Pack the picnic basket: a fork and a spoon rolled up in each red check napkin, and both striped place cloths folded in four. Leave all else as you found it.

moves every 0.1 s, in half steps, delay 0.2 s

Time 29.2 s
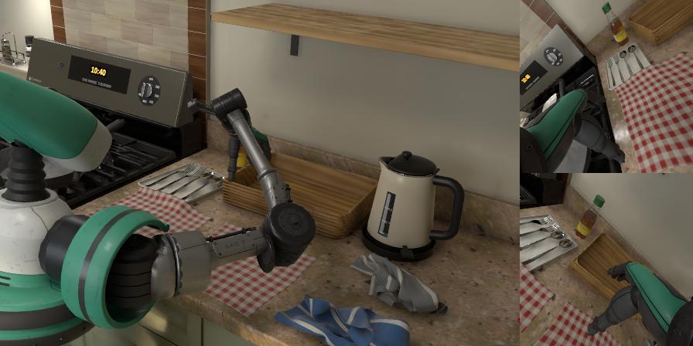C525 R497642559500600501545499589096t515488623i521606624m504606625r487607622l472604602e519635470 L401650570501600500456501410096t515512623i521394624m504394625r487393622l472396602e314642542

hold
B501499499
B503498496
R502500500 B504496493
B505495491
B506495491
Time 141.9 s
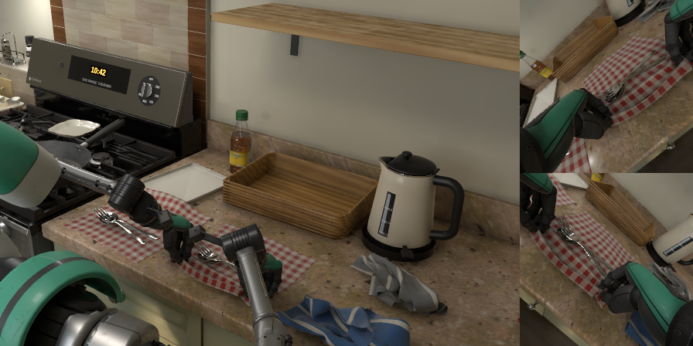C525 R505678483496600505539497592000t517547621i525555625m504553624r488549622l473551609e510639374 L464678513506600498432503427000t516453622i520441626m504447624r487450622l473448610e364627529

Rt504521489
Ri499482492
hold
hold
R500504500500500500500i495484493
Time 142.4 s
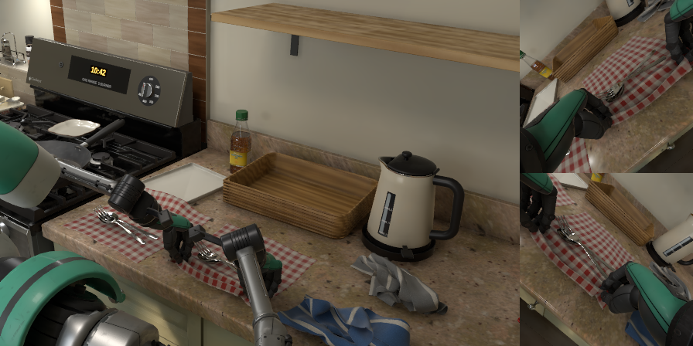C525 R505678483496600505539497592000t516547621i524555626m504554625r488549622l473551609e510639374 L464678513506600498432503427000t516453622i520441626m504447624r487450622l473448610e364627529

hold
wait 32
R502502502 L500504502
R503498504 L501500504
R503494505498500500500 L501494506e500492500
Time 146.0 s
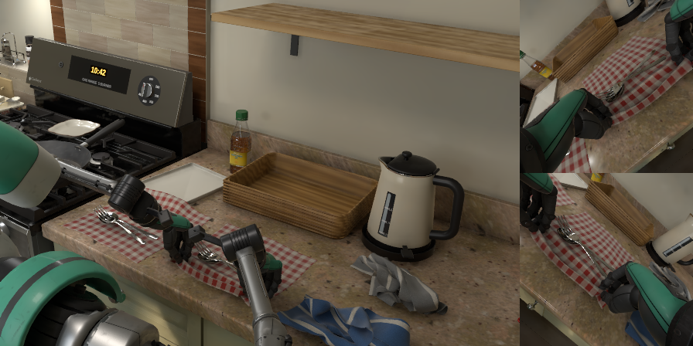C525 R505678483496600505539497592000t516547621i525555625m504554624r488549622l473551609e510639374 L464678513506600498432503427000t516453622i520441626m504447624r487450622l473448610e364627529

R506486507 L501488506e502484498
R506480509 L501480506498500502500e502484498
R506476509498500500500 L501474506e502488498
R508478509 L502476508
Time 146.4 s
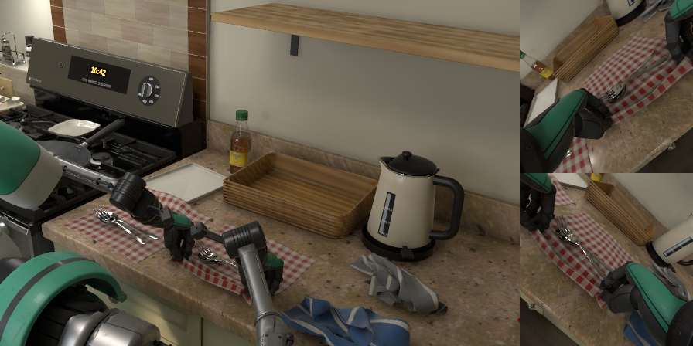C525 R506677484496600504539498592000t516547621i525555625m504554625r488549622l473551609e510640376 L464677514506600498432502427000t516453622i520441626m504447624r487450622l473448610e364625529

R509476513498500500500 L504476509498500500500
R511478514496500501500 L504478511496500503500
R511480516495500503500e507498525 L507478515497500505500
R512482518495500503500e507498533 L510482518495500505500
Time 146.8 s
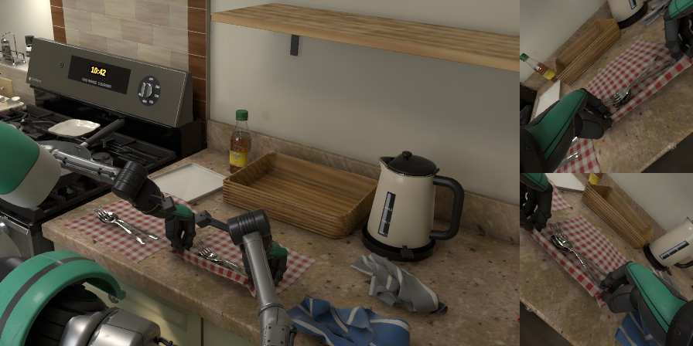C525 R507672486496600503539499592000t516547621i525555625m504554625r488549622l473551609e511640379 L465672515505600497432501427000t516453622i520441626m504447624r487450622l473448610e364623529

R515482521492500502500 L512484520493500506500
R515484523490500502500 L515484523491500508500
R515484525489500504500 L515484525491500508500
R515488525489500504500 L515488525493500507500
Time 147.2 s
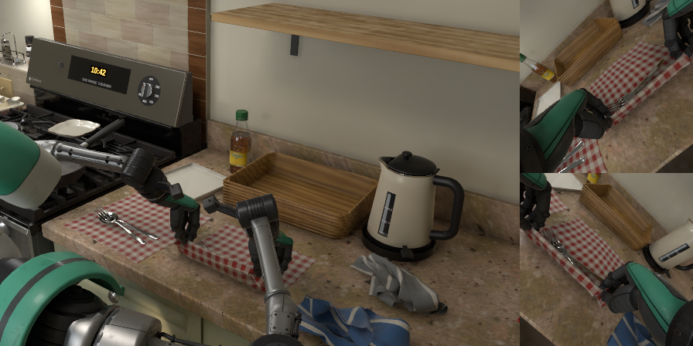C525 R510668490493600498539505592000t516547621i525555625m504554625r488549622l473551609e513641386 L466668518501600493432495427000t516452622i520441626m504447624r487450622l473448610e366622528

R515492525491500504500 L515492525493500507500
R517496525490500502500 L517496525491500508500
R517500525488500502500 L515500525491500508500
R515504525489500504500 L515506525491500508500
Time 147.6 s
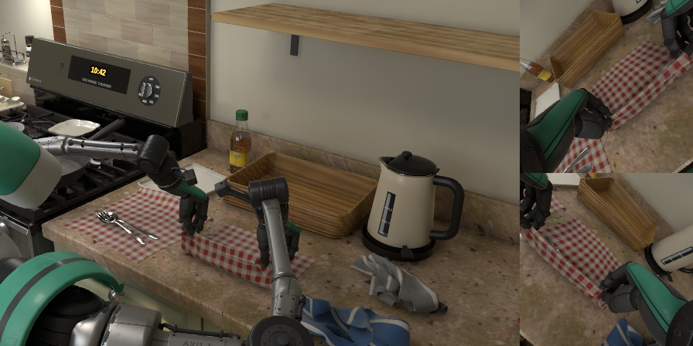C525 R513666495490599490539513591000t516547621i525555625m504554625r488549622l473551609e514642397 L470665524494599487432487428000t516452622i520441626m504447624r487450622l473448610e371622527

R515508525489500504500 L515510525491500508500
R515510525491500504500 L515510525491500508500e528500488
R515512523490500502500l500499500 L515510525493500507500
R514512520492500502500 L515512521495500505500
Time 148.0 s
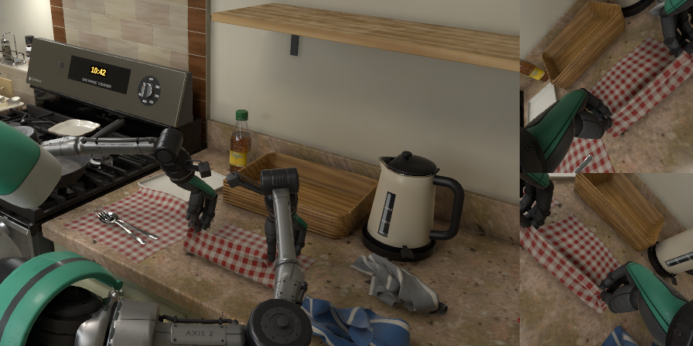C525 R516667500486597481538523590000t516548621i525555626m504554625r488549622l473551609e513642407 L473666529488597480433477429000t516453622i520441626m504447624r487450622l473448610e376623525

R512514518492500502500 L512518518495498505500
R510518518495500503500 L510518518495498503500
R510518516494500501500 L510518516495500503500
R509516514496500501500 L509516514496500503500
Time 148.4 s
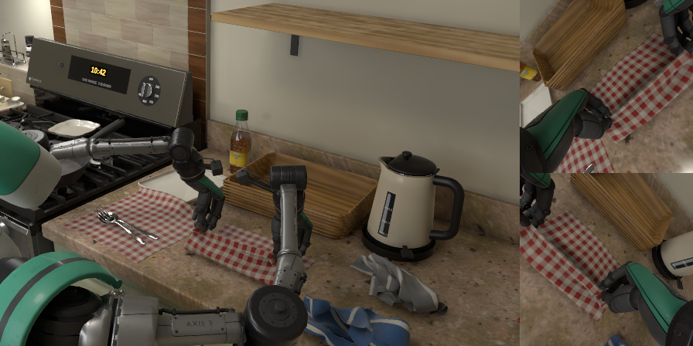C525 R519669505484595475537529588000t516548621i525555626m504554625r488549622l472551609e512642415 L476669533484595475435471430000t516453622i520441626m504447624r487450622l473448610e382624522

R509512513496500501500 L507512513498500502500
R506508507 L504508509498500502500
R503504504 L503506505
R502502502
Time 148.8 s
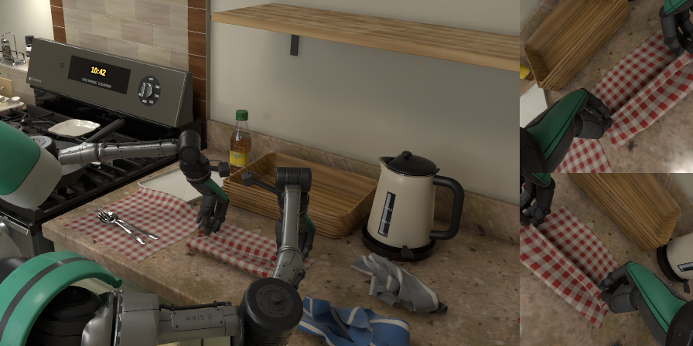C525 R521673508482594471537533587000t516548621i525555626m504554625r488549622l472550609e510642419 L478672536481594472436467431000t516452622i520441626m504447624r487450622l473448610e386626520

hold
hold
hold
hold
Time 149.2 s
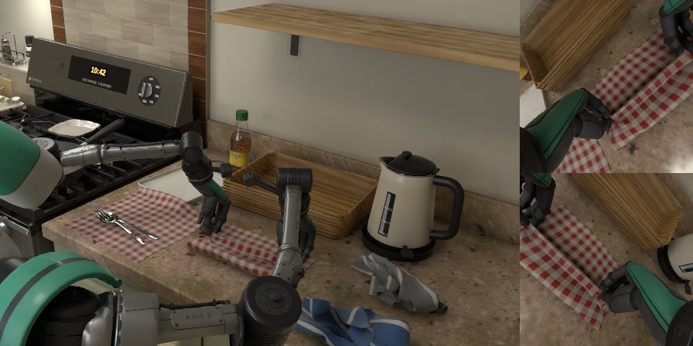C525 R522674508482594471537534587000t516548621i525555626m504554625r488549622l472550609e510642420 L479673537481594471436466431000t516452622i520441626m504447624r487450622l473448610e388627519

L498500500
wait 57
R500500500 L498500500
R500502502498500500500 L498502502
R502504502 L501506504498500502500
R503506504496500503500 L503508504
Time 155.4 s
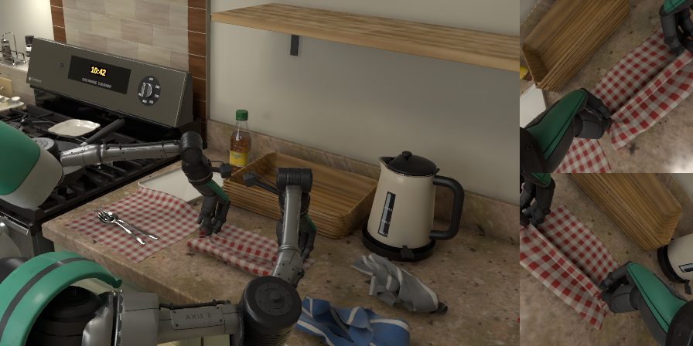C525 R522674508482594471537533587000t516548621i525555626m504554625r488549622l472550609e510642420 L478673537481594471436466431000t516452622i520441626m504447624r487450622l473448610e387627519

R503510504 L503508504496500503500
R503510505496500501500 L501508506
R503506504 L501506504498500502500
R502502502 L500504502
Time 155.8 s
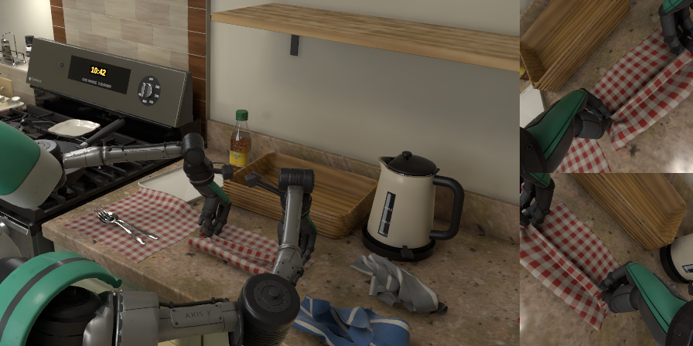C525 R522675509481593469536536586000t516548621i525555626m504554625r488549622l472550609e509642422 L479675538479593470436464432000t516452622i520441626m504447624r487450622l473448610e389628518

hold
hold
hold
hold
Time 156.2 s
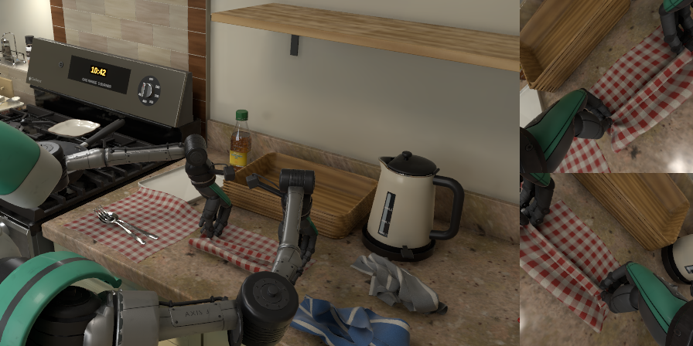C525 R523676510481593468537537585000t516548621i525555626m504554625r488549622l472550609e509642423 L479676538478593469437463432000t516452622i520441626m504447625r487450622l473448610e391628517

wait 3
Rt502515492i495487494m501495497r499502500l500503500 Lt502484491i500517493m500504497r500498500l499498500
Rt500499499i496497497m500503499r499508500l499507500 Lt500500499i500506497m500496500r500493500l499492500
Rt499484503i498508500m500511501r500512500l499514501 Lt499516502i500496499m500489501r500489500l500485500
Rt499479504i498510500m500512501r500515501l500515500 Lt498520503i500493499m500487501r500486500l500489500
Rt500479503i498510500m500510501r500510500 L500500500t499520503i500491500r500489500l501493500
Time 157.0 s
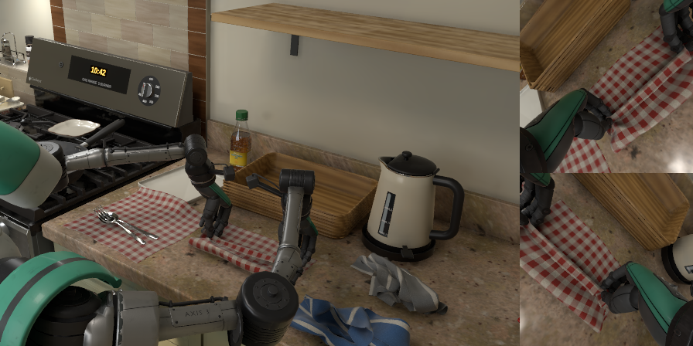C525 R523676510481593468537537585000t516547620i523557625m504556624r487554621l472555609e509642423 L479676538478593469437463432000t517454621i521441626m504445624r487446622l472443610e390628517

Rt500491501i499505500m500504500l501505499 Lt499509501i500495500l501496500
R498500500t500498500 Lt500502500i500499500
Rm500499500
hold
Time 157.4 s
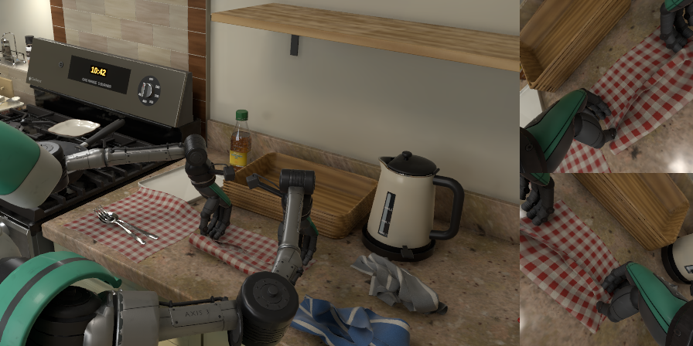C525 R523676510481593468537537585026t515526624i521567625m504567625r487566622l472568609e509642423 L479676538478593469437463432025t515474625i521433625m504433625r487433622l473433610e391628517

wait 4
R498498498
hold
R500498500
hold
hold
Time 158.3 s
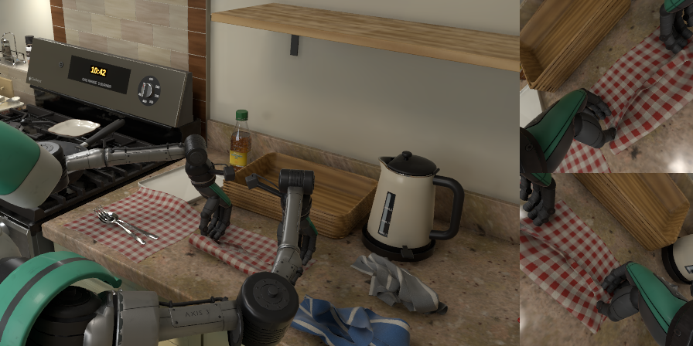C525 R522676510481593468537537585024t515527624i521567625m504566625r487566622l472568609e509642423 L479676538478593469437463432024t515473624i521434625m504433625r487433622l473432610e391628517

R500498500 L500496500
R500494500502500500500m500501500r500501500l500501500 L500494502502500498500t500501500i500499500l500499500
R500488502504500499500 L501490504504500497500
R503484505508500498500t500499500i500501500m500502500r500502500l500502500 L503484505505500495500m500499500r501499500l500498500
R506478507509500496500 L505478505509500492500t500501500i500499500
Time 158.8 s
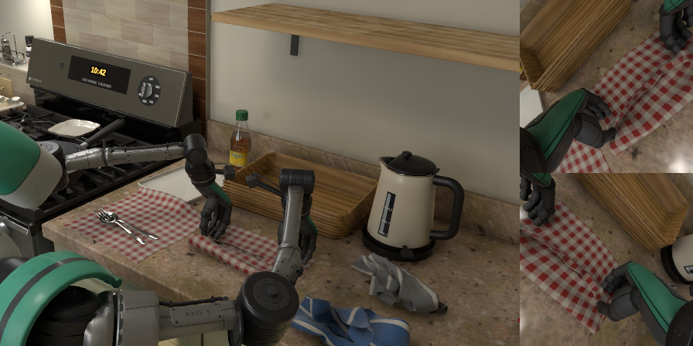C525 R523676510481593469537536586025t515527624i521567625m504567625r487567622l472569609e509642423 L479676539479593470436464432025t515473624i521433625m504433625r487433622l473431610e390628517

R506474507511500496500t500498500 L504474507511500492500t500501500i500499500m500498500r500498500
R506472509513500495500i500501500m500501500r500501500l500501500 L504472509510500490500t500502500i500498500l500499500
R506474511515500493500i500501500l500501500 L506474511510500490500l500499500
R509480514517500492500t500499500i500502500m500502500r500502500l500502500 L511480514512500489500t500502500m500499500r500499500l500498500
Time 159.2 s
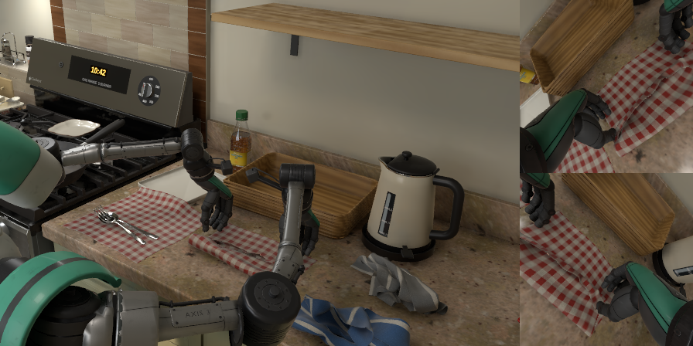C525 R524671512484596476537529588027t515525624i521568625m504568625r487569622l472570609e510641422 L480671541484596476434472430027t515474624i521432625m504432625r488431622l473430610e388626519

R514486518517500492500t500499500m500501500 L514486520514500487500i500499500m500499500r500498500e491488504
R519494523519500492500t500498500i500502500m500502500l500502500 L519492523515500485500i500499500m500498500l500498500
R520498527521500492500m500501500 L521498524517500484500t500501500i500499500
R520504527521500492500t500498500m500501500r500501500 L519504525517500484500t500501500i500499500r500499500
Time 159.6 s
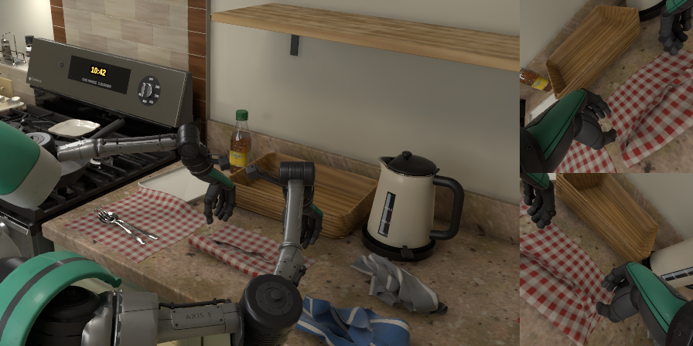C525 R527667516489599488539516591030t515524624i521570625m504570625r487570622l472572609e510641420 L483667545493599485433484428031t515476624i521430625m504430625r487430622l473428610e386624520

R519502523519500494500 L519504525514500487500t500501500
R514502518515500495500 L514502518510500490500
R508502511509500496500 L508502511507500493500
R503500505 L503500505
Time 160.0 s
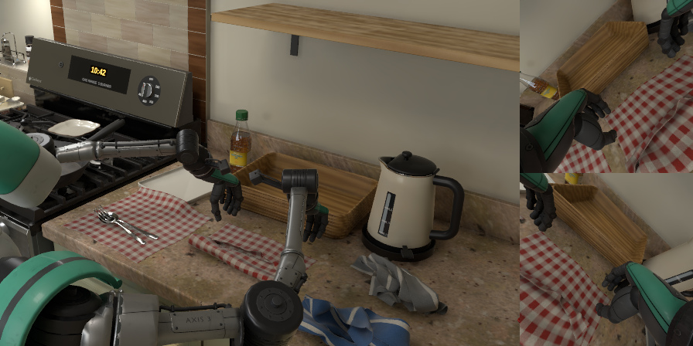C525 R531668521495600501539501592033t515523624i521571625m504571625r487571622l472573609e511643418 L488668550503600496431499427033t515477624i521429625m503429625r487428622l473427610e385625521

R500498502502500500500 L500500502502500500500
L500498500
hold
hold
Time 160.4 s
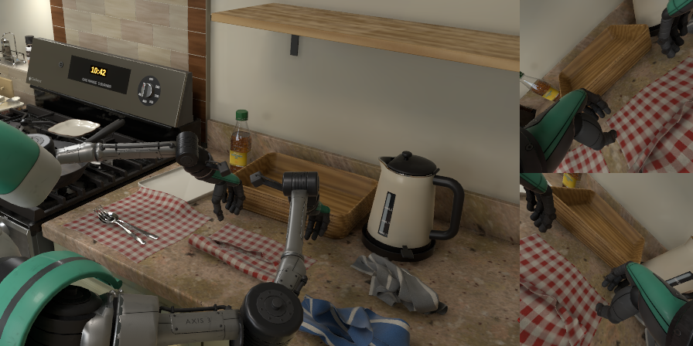C525 R532668523496600504539497592033t515522624i521571625m504571625r487571622l472573609e511643418 L489668551505600498431502427033t515477624i521429625m503429625r487428622l473427610e385626521

hold
R500502498 L500502500
R500506498 L502506500
R501514496 L502512498
R501518494 L502516498
R500522492 L502520500
